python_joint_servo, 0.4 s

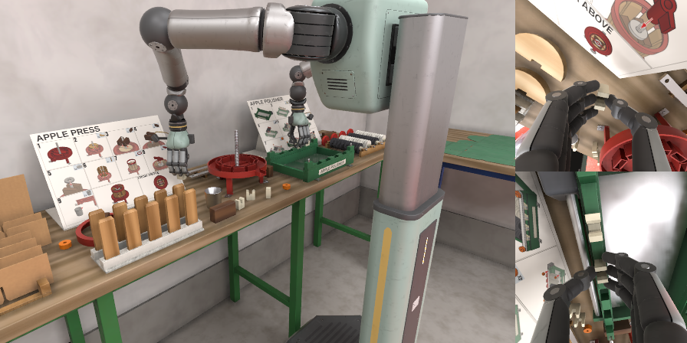R joints 93 45 -121 87 -63 7 -45, 532 -319 79, -7 3 -100, -100 4 7, 12, tips 0 -15 145, 23 10 146, 0 14 147, -23 10 145. L joints 97 38 -125 86 -60 7 -95, 568 285 96, 0 1 -100, 59 -81 -1, 11, tips 0 15 145, 23 -11 146, 0 -14 147, -23 -11 146. Torso joints 832. Base. Camera -430 884 499, 67 -66 -34, -70 -71 -1
right.servo_j([1.622, 0.779, -2.112, 1.524, -1.094, 0.129, -0.786])
right.gripper.move(0.012)
right.move_thumb(0.000, -0.015, 0.145)
right.move_index(0.023, 0.010, 0.146)
right.move_middle(0.000, 0.014, 0.147)
right.move_ring(-0.023, 0.010, 0.145)
left.servo_j([1.690, 0.656, -2.178, 1.507, -1.050, 0.120, -1.661])
left.gripper.move(0.011)
left.move_thumb(0.000, 0.015, 0.145)
left.move_index(0.023, -0.011, 0.146)
left.move_middle(0.000, -0.014, 0.147)
left.move_ring(-0.023, -0.011, 0.146)
torso.move(0.832)
base.move(0.000, 0.000, 0.000)

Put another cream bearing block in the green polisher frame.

right.servo_j([1.630, 0.776, -2.106, 1.531, -1.104, 0.131, -0.777])
right.gripper.move(0.020)
right.move_thumb(0.000, -0.021, 0.144)
right.move_index(0.023, 0.016, 0.146)
right.move_middle(0.000, 0.020, 0.147)
right.move_ring(-0.023, 0.016, 0.145)
left.servo_j([1.691, 0.657, -2.178, 1.508, -1.050, 0.120, -1.661])
left.gripper.move(0.000)
left.move_thumb(0.000, 0.011, 0.144)
left.move_middle(0.000, -0.009, 0.145)
left.move_ring(-0.023, -0.011, 0.145)
